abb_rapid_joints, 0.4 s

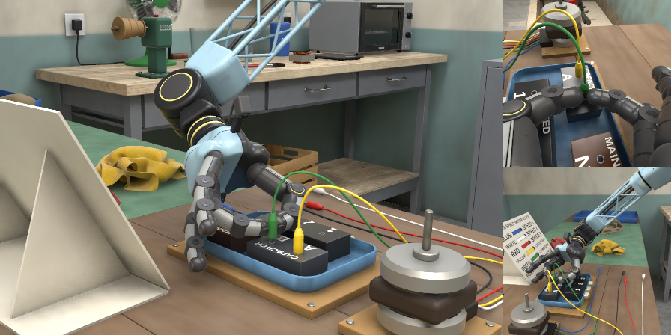R joints 35 90 38 56 18 71 -39, 834 -10 62, -5 90 -43, 100 7 3, 4, tips 0 -17 159, 30 93 177, 0 10 161, -30 93 177. Torso joints 662. Base. Camera 1174 658 333, -41 -88 -25, -91 42 1
MoveAbsJ [35.2,90.3,37.6,55.6,18.0,71.1,-38.8], vmax, fine, tool0;
g_MoveTo 3.8;
Set_thumb [0.0,-17.2,158.7];
Set_index [30.3,93.3,176.6];
Set_middle [0.0,9.9,160.9];
Set_ring [-30.3,93.3,176.7];
Set_torso [662.1];
Set_base [0.0,0.0,0.0];

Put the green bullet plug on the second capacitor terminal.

MoveAbsJ [35.0,91.1,37.4,54.4,17.8,71.5,-39.0], vmax, fine, tool0;
g_MoveTo 0.0;
Set_thumb [0.0,-1.2,148.7];
Set_index [30.3,94.0,176.5];
Set_middle [0.0,-14.1,144.4];
Set_ring [-30.3,94.2,176.7];
Set_base [0.0,0.1,0.0];
